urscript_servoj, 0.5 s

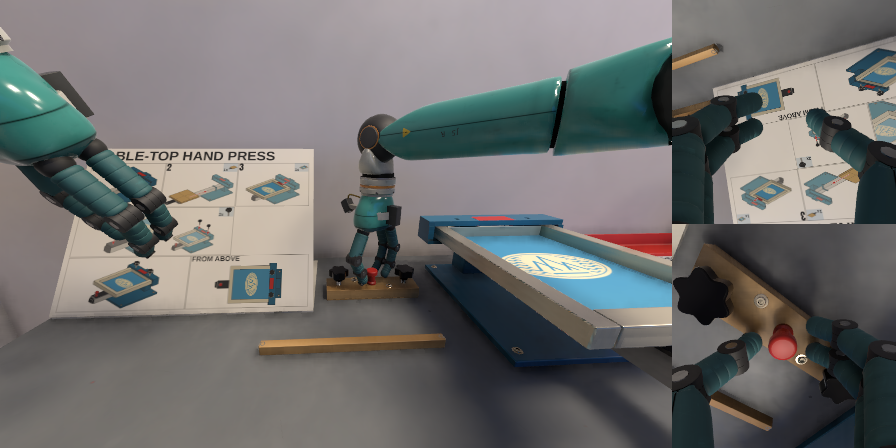R joints 85 31 -68 62 -100 86 -83, 574 -93 863, 0 1 -100, 64 -77 -1, 34, tips 0 -26 146, 12 25 146, -12 25 147. L joints 65 71 -42 135 68 -87 -37, 431 193 996, 46 -11 -88, 36 93 7, 34, tips 0 26 145, 12 -25 146, -12 -25 146. Torso joints 473. Base. Camera 201 -5 1071, 96 -5 -29, -5 -100 0
servoj([1.4806, 0.5439, -1.1791, 1.0765, -1.7446, 1.5019, -1.4501]) # right
rq_move(186) # right
set_thumb([0.000, -0.026, 0.146]) # right
set_index([0.012, 0.025, 0.146]) # right
set_middle([-0.012, 0.025, 0.147]) # right
servoj([1.1329, 1.2445, -0.7360, 2.3586, 1.1789, -1.5108, -0.6498]) # left
rq_move(186) # left
set_thumb([0.000, 0.026, 0.145]) # left
set_index([0.012, -0.025, 0.146]) # left
set_middle([-0.012, -0.025, 0.146]) # left
set_torso([0.473])
set_base([0.000, 0.000, 0.0000])

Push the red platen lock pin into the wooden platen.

servoj([1.4796, 0.5466, -1.1789, 1.0788, -1.7445, 1.5018, -1.4504]) # right
rq_move(208) # right
set_thumb([0.000, -0.021, 0.146]) # right
set_index([0.012, 0.020, 0.146]) # right
set_middle([-0.012, 0.020, 0.147]) # right
set_index([0.012, -0.024, 0.146]) # left
set_middle([-0.012, -0.024, 0.146]) # left
